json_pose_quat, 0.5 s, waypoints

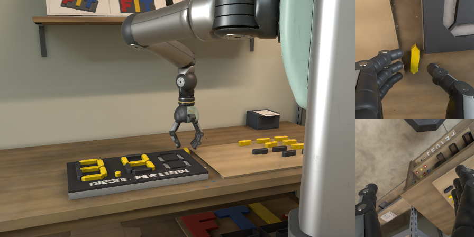R 397 -144 277, 0 0 -100, 0 100 0, 126, tips 0 -75 145, 23 74 147, 0 74 147, -23 74 147. L 501 471 42, -1 1 -100, -43 90 1, 40, tips 0 30 144, 23 -28 146, 0 -28 146, -23 -28 146. Base. Camera -683 144 425, 93 28 -23, 29 -96 -1
{"right": {"position": [0.397, -0.144, 0.277], "rotation": [0.001, 0.000, -1.000, 0.001], "gripper": 0.126, "thumb": [0.000, -0.075, 0.145], "index": [0.023, 0.074, 0.147], "middle": [0.000, 0.074, 0.147], "ring": [-0.023, 0.074, 0.147]}, "left": {"position": [0.501, 0.471, 0.042], "rotation": [0.002, 0.220, -0.976, -0.005], "gripper": 0.040, "thumb": [0.000, 0.030, 0.144], "index": [0.023, -0.028, 0.146], "middle": [0.000, -0.028, 0.146], "ring": [-0.023, -0.028, 0.146]}, "base": [0.000, 0.000, 0.000]}

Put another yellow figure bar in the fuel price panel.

{"right": {"position": [0.396, -0.145, 0.277], "rotation": [0.001, 0.000, -1.000, 0.000]}, "left": {"position": [0.502, 0.471, 0.025], "rotation": [0.004, 0.218, -0.976, -0.001]}}
